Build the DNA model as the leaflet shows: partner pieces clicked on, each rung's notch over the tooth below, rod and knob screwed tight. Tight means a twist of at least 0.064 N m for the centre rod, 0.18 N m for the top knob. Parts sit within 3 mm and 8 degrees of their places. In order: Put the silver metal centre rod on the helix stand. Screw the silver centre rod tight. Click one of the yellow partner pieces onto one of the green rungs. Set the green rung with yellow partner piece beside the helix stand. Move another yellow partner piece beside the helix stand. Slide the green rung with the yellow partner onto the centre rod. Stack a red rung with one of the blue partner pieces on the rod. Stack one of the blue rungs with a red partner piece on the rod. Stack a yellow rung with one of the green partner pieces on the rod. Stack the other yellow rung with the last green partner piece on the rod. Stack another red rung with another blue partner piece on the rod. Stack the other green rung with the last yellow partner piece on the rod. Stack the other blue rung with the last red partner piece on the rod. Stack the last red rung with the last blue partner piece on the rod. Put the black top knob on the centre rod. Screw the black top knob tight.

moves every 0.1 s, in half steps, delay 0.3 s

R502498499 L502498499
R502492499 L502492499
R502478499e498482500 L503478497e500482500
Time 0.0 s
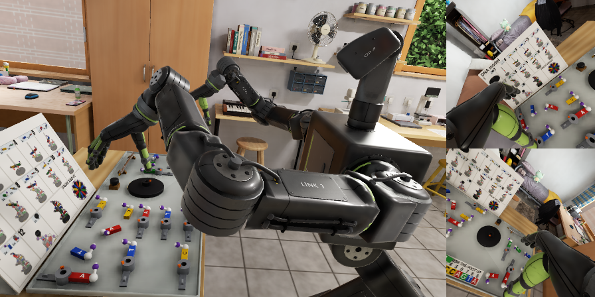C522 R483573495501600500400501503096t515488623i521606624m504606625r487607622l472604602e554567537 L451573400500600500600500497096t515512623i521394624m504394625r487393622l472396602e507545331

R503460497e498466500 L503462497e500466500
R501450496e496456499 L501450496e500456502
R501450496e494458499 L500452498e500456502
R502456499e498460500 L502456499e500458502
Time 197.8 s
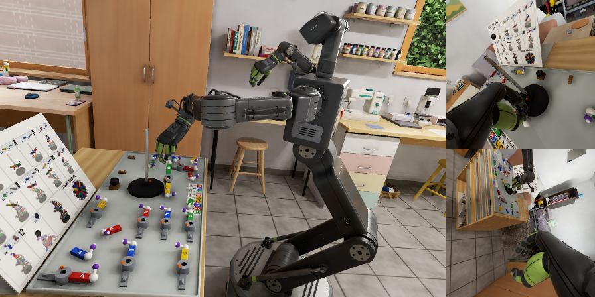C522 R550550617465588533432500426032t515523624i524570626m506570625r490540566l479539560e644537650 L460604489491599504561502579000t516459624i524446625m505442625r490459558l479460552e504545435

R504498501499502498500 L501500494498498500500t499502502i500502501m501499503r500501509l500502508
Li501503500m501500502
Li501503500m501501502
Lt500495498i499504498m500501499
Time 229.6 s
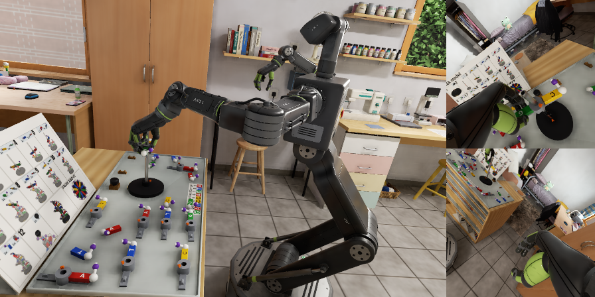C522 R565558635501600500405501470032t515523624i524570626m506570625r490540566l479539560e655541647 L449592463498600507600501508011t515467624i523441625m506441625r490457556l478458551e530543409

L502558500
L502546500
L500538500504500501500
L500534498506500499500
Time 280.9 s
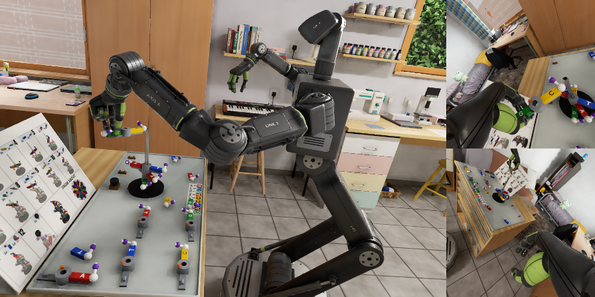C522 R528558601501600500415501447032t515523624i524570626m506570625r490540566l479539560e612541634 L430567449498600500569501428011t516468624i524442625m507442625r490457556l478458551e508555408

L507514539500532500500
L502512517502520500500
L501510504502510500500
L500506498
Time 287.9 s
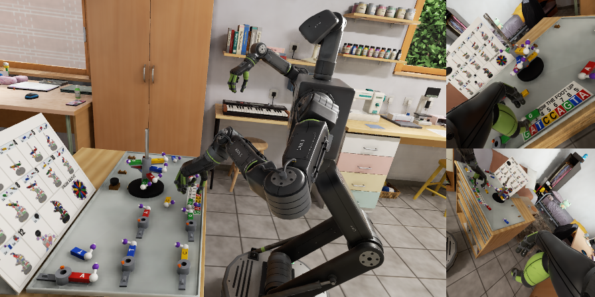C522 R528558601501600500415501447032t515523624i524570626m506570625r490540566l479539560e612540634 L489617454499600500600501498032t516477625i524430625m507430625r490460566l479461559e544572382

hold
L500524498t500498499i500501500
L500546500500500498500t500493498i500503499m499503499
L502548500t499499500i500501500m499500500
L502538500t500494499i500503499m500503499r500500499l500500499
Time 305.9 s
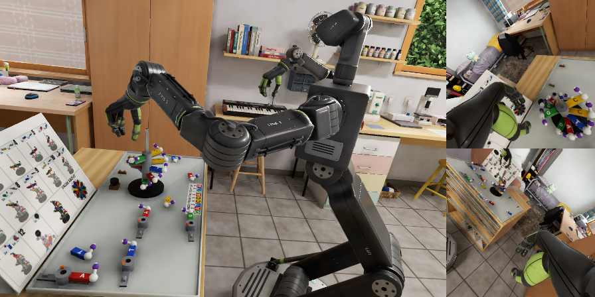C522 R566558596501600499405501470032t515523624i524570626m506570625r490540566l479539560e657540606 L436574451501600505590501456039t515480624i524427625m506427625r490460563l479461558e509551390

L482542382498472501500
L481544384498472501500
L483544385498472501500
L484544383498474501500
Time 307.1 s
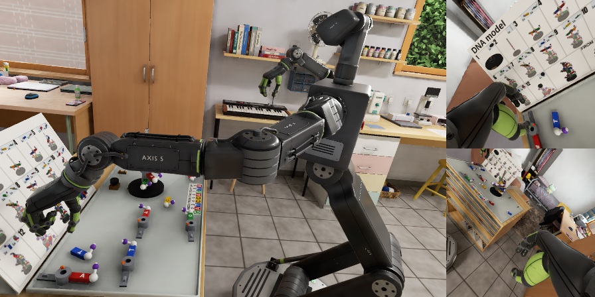C522 R566558595501600500405501470032t515523624i524570626m506570625r490540566l479539560e657540606 L423604375500600502599500513038t515479624i524427625m506427625r490460566l479461559e523550375

L500520500
L501512502
hold
hold
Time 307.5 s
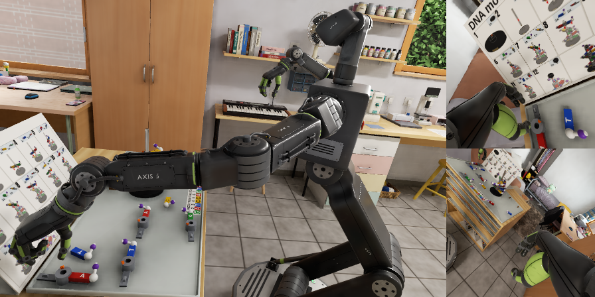C522 R566558595501600500405501470032t515523624i524570626m506570625r490540566l479539560e657540606 L421614368500600500597500523038t515479624i524427625m506427625r490460566l479461559e520554379

L502498500
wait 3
L501496502
L501496504
hold
hold
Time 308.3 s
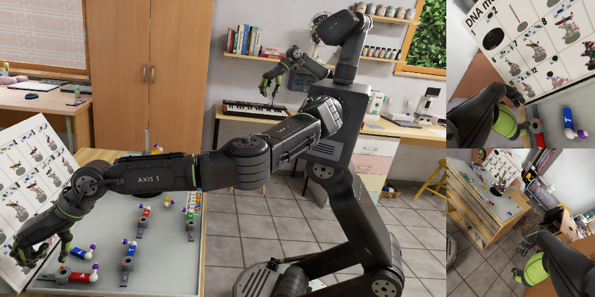C522 R566558595501600500405501470032t515523624i524570626m506570625r490540566l479539560e657540606 L421616368499600500597501523038t515479624i524427625m506427625r490460566l479461559e520555379

hold
L500514500502498500500
L500530500
L500532500
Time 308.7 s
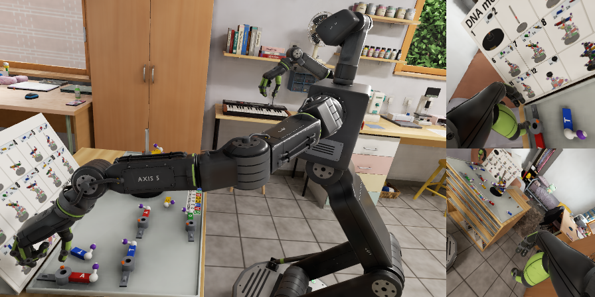C522 R566558595501600500405501470032t515523624i524570626m506570625r490540566l479539560e657540606 L421616368499600500597501523038t515479624i524427625m506427625r490460566l479461559e520555379

L500526500
L500518502
L502510500
L504504499
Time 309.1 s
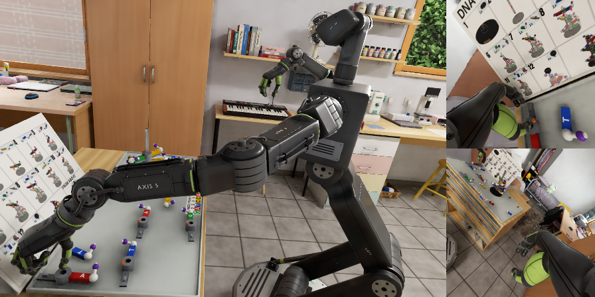C522 R566558595501600500405501470032t515523624i524570626m506570625r490540566l479539560e657540606 L421622368499600501597500524038t515479624i524427625m506427625r490460566l479461559e519557380

L509500498
L522498495
L531498491t500501501
L522498493t500502501
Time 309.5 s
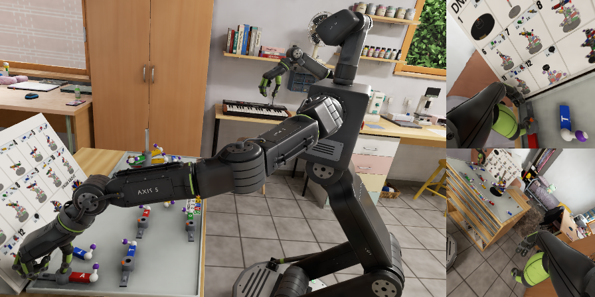C522 R566558595501600500405501470032t515523624i524570626m506570625r490540566l479539560e657540606 L421624368499600501597500524037t515478624i524427625m506427625r490460566l479461559e518559381

hold
hold
L501500502
hold
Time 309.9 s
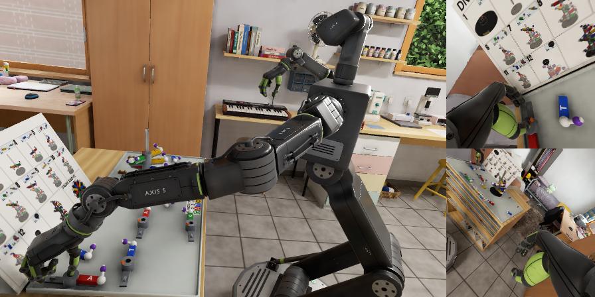C522 R567558595501600500405501470032t515523624i524570626m506570625r490540566l479539560e657540606 L426624367499600501597501524037t515479625i524427625m506427625r490460566l479461559e523556377

Lt500502500
L502496500t500501500i500503500m500503500
L503476505t500494499m500502500
L504452516t501491498i500503499m500503499r500500498l500500498
L509428546t501490498i500503499m500503499r500500497
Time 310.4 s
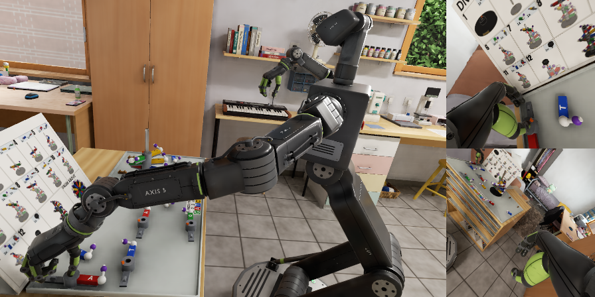C522 R566558595501600500405501470032t515523624i524570626m506570625r490540566l479539560e657540606 L426624367499600501597500524037t515479625i524427625m506427625r490460566l479461559e523556377

L518416579t501492499i499504499m500503499r500500497l501500497
L522410594500498500500t500502501i500500501m500500501r500500502l501500501
L523412598t499507502i500498501r500500502l500500502
L521416600
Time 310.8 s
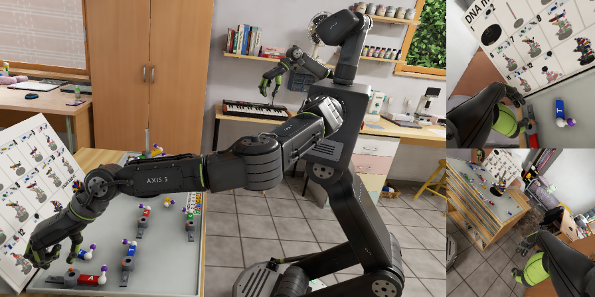C522 R566558595501600500405501470032t515523624i524570626m506570625r490540566l479539560e657540606 L427615372499600501597500524026t516471623i524431625m506430624r490460564l478461558e525551374

L521416600r500500501l500500501
L522416602
L522416602500498498500
L522416602
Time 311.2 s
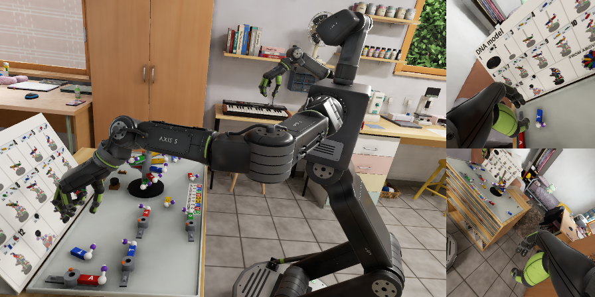C522 R567558595501600500405501470032t515523624i524570626m506570625r490540566l479539560e657540606 L432596393499600500597501525029t515475624i524431625m506430625r490460565l479461559e528546372

L522418604e450508545
L521420606500500500500e443500556
L523424607
L526438613
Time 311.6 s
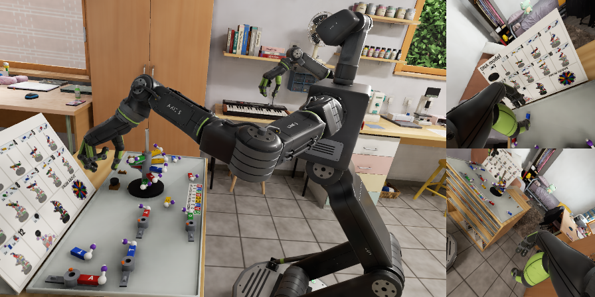C522 R567558595501600500405501470032t515523624i524570626m506570625r490540566l479539560e657540606 L437578415499600500596501526031t515476625i524430625m506430625r490460566l479461559e521549377

L526452618500500498500
L527470622500498498500
L529490625e457490584
L529514625e468476572
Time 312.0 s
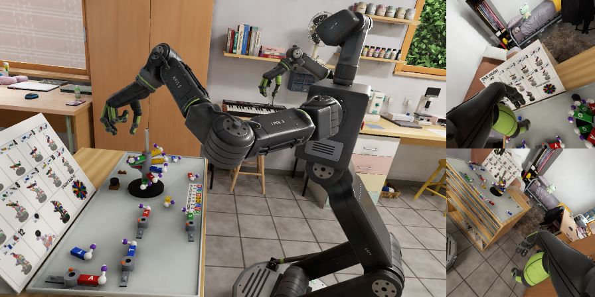C522 R566558595501600500405501470032t515523624i524570626m506570625r490540566l479539560e657540606 L441563438499600500596501527031t515476625i524430625m506430625r490460566l479461559e508549391

Re500500500 L526530620e473468567
L526548613500498500500e478490571
Re498504501 L525562607e480516580
L524570605e486528581
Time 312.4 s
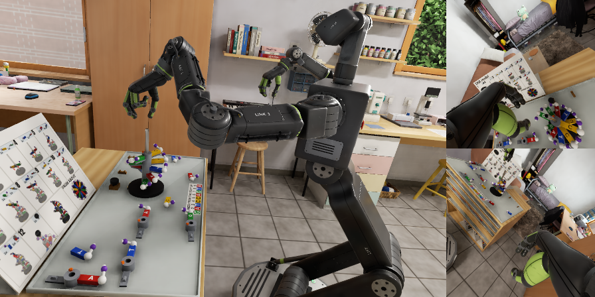C522 R566558596501600500405501470032t515523624i524570626m506570625r490540566l479539560e657540606 L447561466499600500596501528031t515476625i524430625m506430625r490460566l479461559e498546409

L523576600e492534582
L523574600e497532586
L525576601502498500500
L525576599
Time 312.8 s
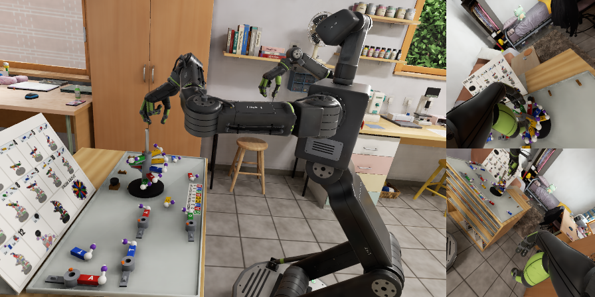C522 R567558596501600500405501470032t515523624i524570626m506570625r490540566l479539560e657540606 L452574491500600500596500529031t515476625i524430625m506430625r490460566l479461559e494547427

L523574598
L521576598
L520576596
L519572583e536522589
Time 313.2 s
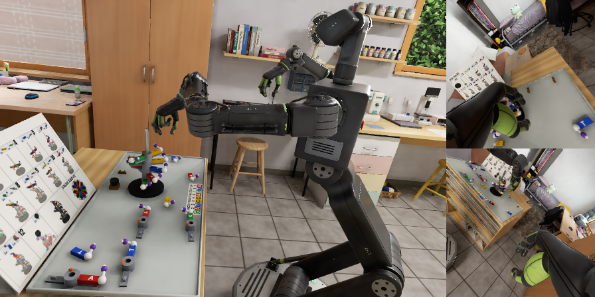C522 R567558596501600500405501470032t515523624i524570626m506570625r490540566l479539560e657540606 L457591514500600500596500530031t515476625i524430625m506430625r490460566l479461559e495555447

L515564565501498502500
L508548535
L500532508
L495520495
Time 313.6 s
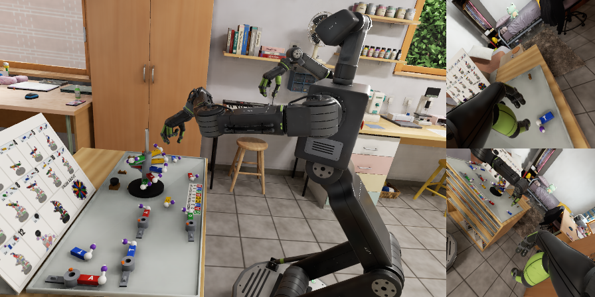C522 R567558596501600500405501470032t515523624i524570626m506570625r490540566l479539560e657540606 L461608535500600500595500530031t515476625i524430625m506430625r490460566l479461559e502561467

L498512491
hold
hold
L500498498
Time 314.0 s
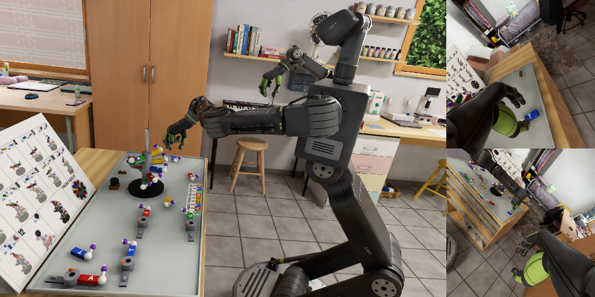C522 R567558596501600500405501470032t515523624i524570626m506570625r490540566l479539560e657540606 L462617540499600500595500531031t515476625i524430625m506430625r490460566l479461559e506565473

hold
L500502498t500498500i500501500
L501520496t501493498i500503499m500502499r500500499l500500499
L501540494500502498500t500499500i500502500m500502500r499500500l501500500
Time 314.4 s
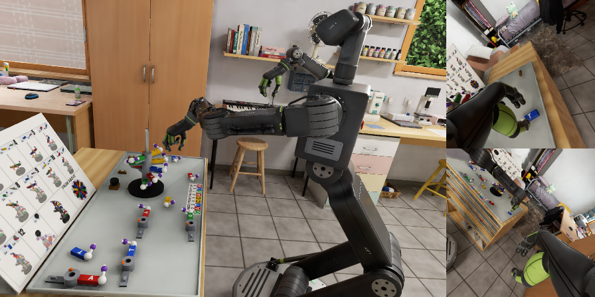C522 R567558596501600499405501470032t515523624i524570626m506570625r490540566l479539560e657540606 L462618540499600501595500531031t515476625i524430625m506430625r490460566l479461559e505565472

L501544496l500500501
L499536498500500500500r500500501l500500501
L500524498
L501514496
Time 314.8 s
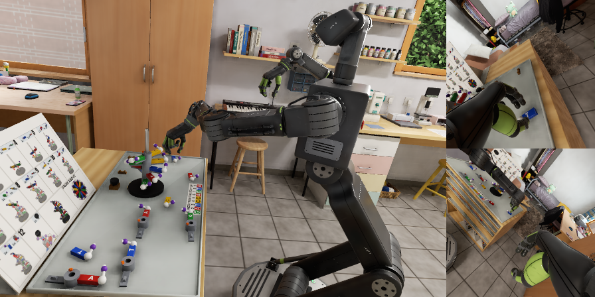C522 R567558596501600499405501470032t515523624i524570626m506570625r490540566l479539560e657540606 L462623540500600501595500530025t515472624i524432625m506432625r490460565l479461559e506568472

hold
hold
hold
Lt500494500i500505500m500505500
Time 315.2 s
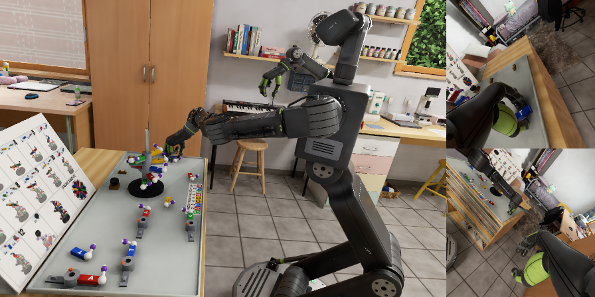C522 R567558596501600499405501470032t515523624i524570626m506570625r490540566l479539560e657540606 L461629540500600500595500530027t515474625i524432625m506432625r490460566l479461560e508570473

hold
L500500498t500493500i500506500m500505500
Lt500492499i500506500m500505500
Lt500492499i500506500m500505500
Lt501492499i500506500m500505500
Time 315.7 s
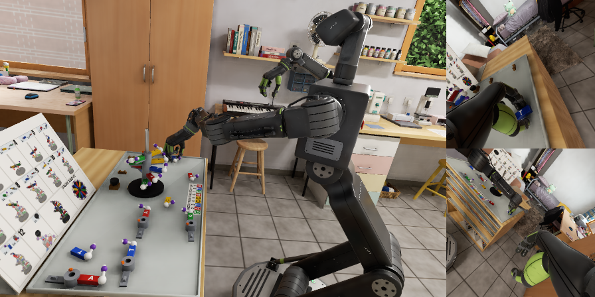C522 R567558596501600499405501470032t515523624i524570626m506570625r490540566l479539560e657540606 L462629540500600501595499530023t515473625i524436626m506436625r490460566l479461560e508570473

L499500496t501497499i500502499m500501499
Lt501489497i499504498m500503498r500500499l500500499
Lt502481494i498507497m500507497r500500497l501500497
Lt503475491i498510496m500509496
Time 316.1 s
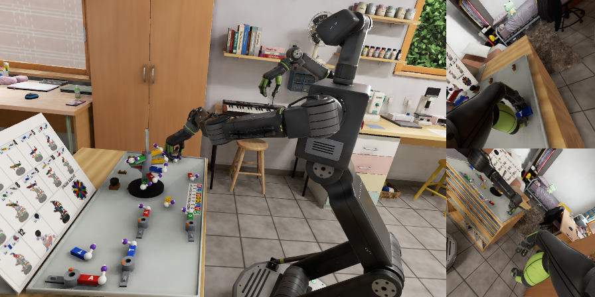C522 R567558596501600499405501470032t515523624i524570626m506570625r490540566l479539560e657540606 L462629540500600501595499530014t514470625i524442626m506441626r490460566l479461560e508570474

Lt503477492r500500497l501500497
Li498511496m499510496r500500497l501500497
L499496496t502478492r500500497
L502478492500506500500r500500497l500500498
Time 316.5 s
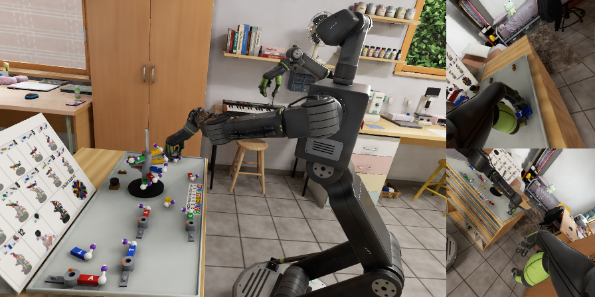C522 R567558596501600499405501470032t515523624i524570626m506570625r490540566l479539560e657540606 L462629540500600501595499530011t515468625i523442625m506441625r490460564l479461558e508570473

L505458487500514500500r500500497l500500498e478484466
L517454463502528500500e460484428
L527462439500540500500m500510495r500499498l500499498
L533470424500550500500
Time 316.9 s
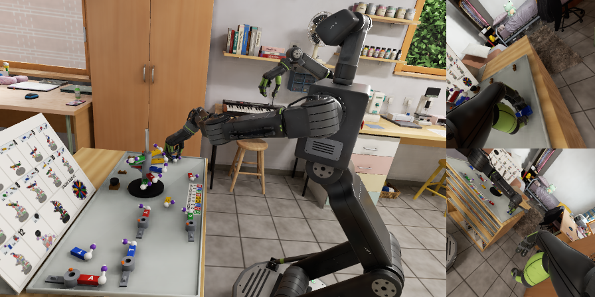C522 R566558596501600499405501470032t515523624i524570626m506570625r490540566l479539560e657540606 L462627539500600500596499528011t515467624i523442625m506441625r490460560l479461555e507570472

L542470414500564498500
L547470402500576498500r499499499l500499499e484476339
L550470397500586498500e501462331
L551470395500592498500
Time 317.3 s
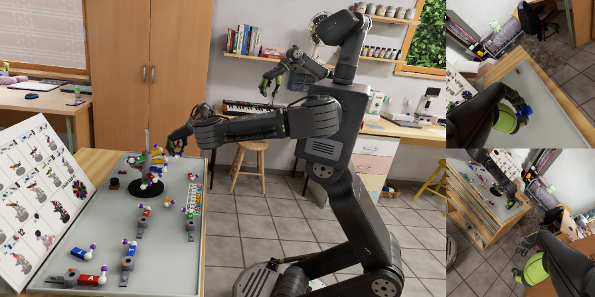C522 R567558595501600499405501470032t515523624i524570626m506570625r490540566l479539560e657540606 L467619528499600501600501500011t515467624i523442625m506441625r491460558l479460552e499567451

L551468395500594498500r500499499l500499499
L548470398500592498500e548444364
L541472409500582498500e550446391
L537474416502572499500
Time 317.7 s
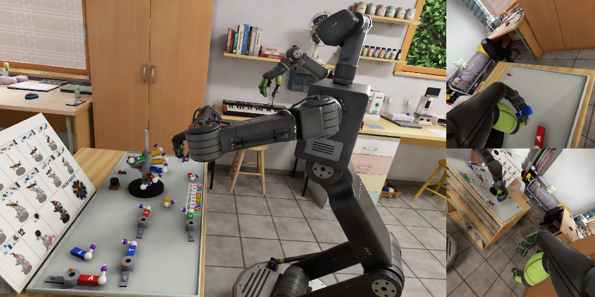C522 R567558595501600499405501470032t515523624i524570626m506570625r490540566l479539560e657540606 L477613506500600500581500441011t515467624i523442625m507441625r490459557l478459551e499561414

L537476418502570499500
L540474415500568498500
L537474416500566498500
L532478428502562499500
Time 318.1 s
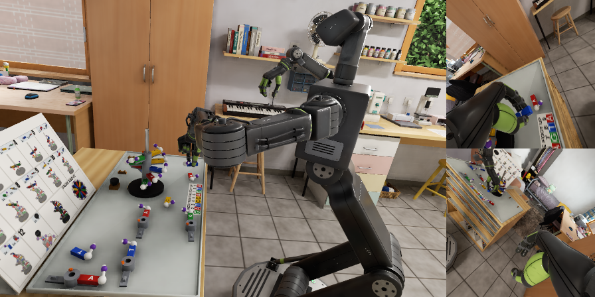C522 R567558595501600499405501470032t515523624i524570626m506570625r490540566l479539560e657540606 L487607486500600500531500405011t515467624i523442625m507441625r490458556l478458551e510550389

L523482448502548499500
L511490474500526498500
hold
hold
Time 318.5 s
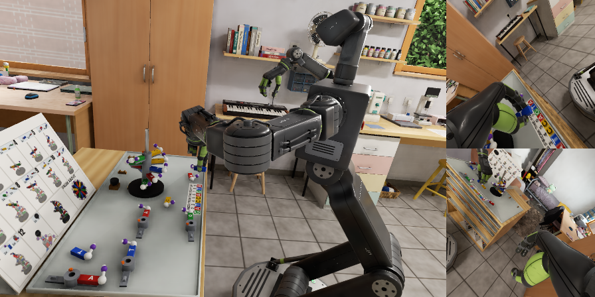C522 R567558595501600500405501470032t515523624i524570626m506570625r490540566l479539560e657540606 L496603468499600500483500402011t515467624i523442625m507441625r490458556l478458551e520547378

hold
hold
hold
L500500498
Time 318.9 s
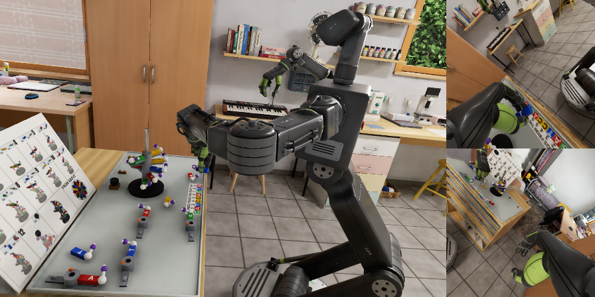C522 R567558595501600500405501470032t515523624i524570626m506570625r490540566l479539560e657540606 L497601465500600501471501404011t515467624i523442625m507441625r490458556l478458551e521547377

hold
L499500498
hold
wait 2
B500504502
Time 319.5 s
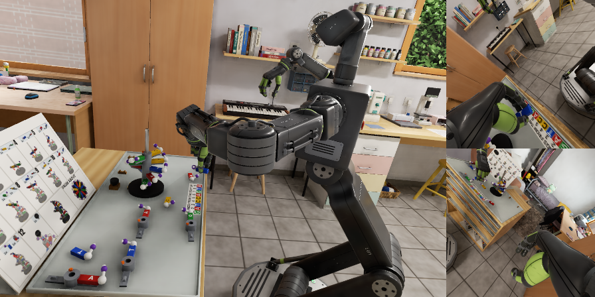C522 R567558595501600500405501470032t515523624i524570626m506570625r490540566l479539560e657540606 L497602465500600501472501404011t515467624i523442625m507441625r490458556l478458551e521547377

B499512505
B498522509
B497531514
L499502489 B497540518
B496548520
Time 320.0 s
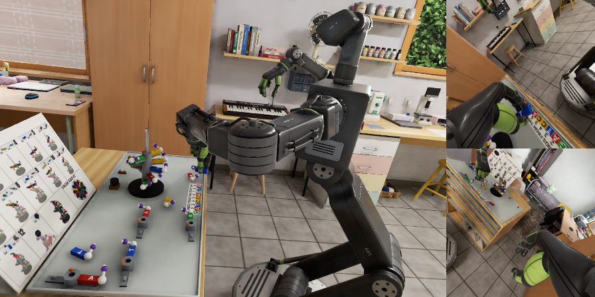C522 R565558594501600499405500470032t515523624i524570626m506570625r490540566l479539560e655540604 L496602463500600500472500404011t515467624i523442625m507441625r490458556l478458551e521547374

B495553523
B494557525
B494561526
B494562527
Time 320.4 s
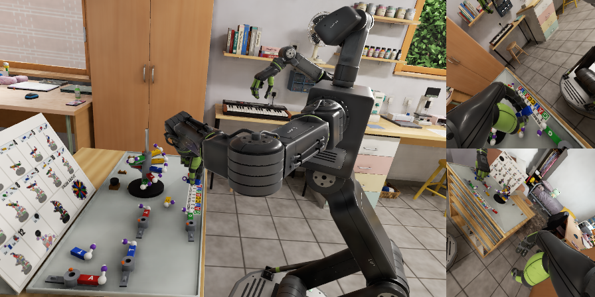C522 R555558578501600500406501465032t515523624i524570626m506570625r490540566l479539560e642540591 L491602444500600500476500403011t515467624i523442625m507441625r490458556l478458551e520547354

B494561527
B495560526
B495557524
B495551522
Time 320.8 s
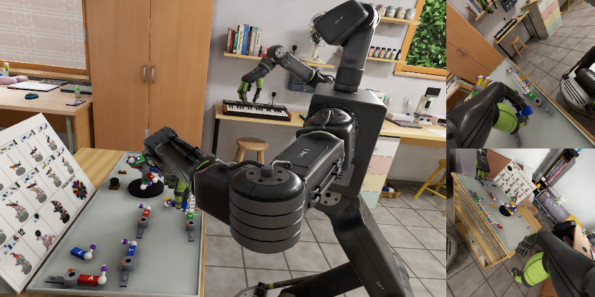C522 R536558546501600500410501457032t515523624i524570626m506570625r490540566l479539560e624540569 L485602407500600501485501401011t515467624i523442625m507441625r490458556l478458551e521547323

B496544520
B497536516
B498528512
B499519508
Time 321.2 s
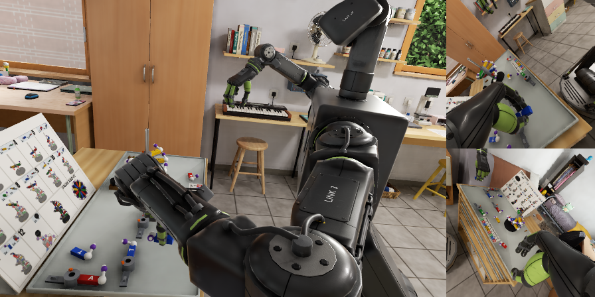C522 R521558516501600500413501451032t515523624i524570626m506570625r490540566l479539560e608540546 L481602374500600501492501400011t515467624i523442625m507441625r490458556l478458551e524547293

B499509504
hold
Lt502478492i499510497r500499500
hold
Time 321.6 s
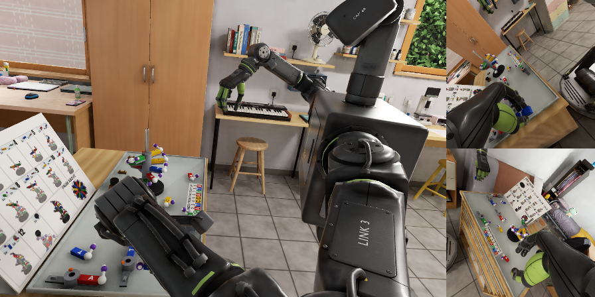C522 R515558501501600500415501447032t515523624i524570626m506570625r490540566l479539560e600540534 L481602357500600501497501400011t515467624i523442625m507441625r490458556l478458551e526547278

hold
hold
hold
hold
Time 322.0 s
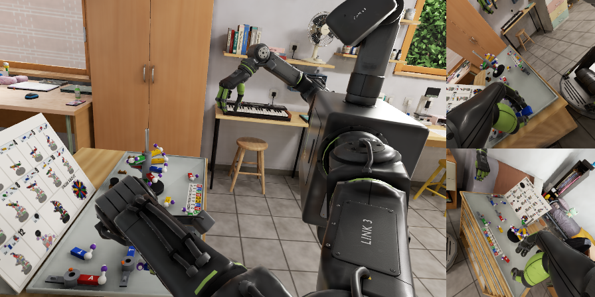C522 R515558501501600500415501447032t515523624i524570626m506570625r490540566l479539560e600540534 L481602357500600500497500400011t515467624i524442626m507441625r490458556l478458551e526547278

hold
L478504505
L451512508
L418520515
